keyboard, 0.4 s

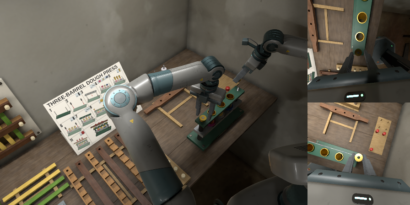R 366 779 833, -27 94 23, 62 -1 78, 31. L 170 788 619, 0 100 0, 84 0 -55, 42. Base. Camera 997, -5 75 66, 100 6 0

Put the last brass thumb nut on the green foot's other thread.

R> d2 f4 s12 q2 x10
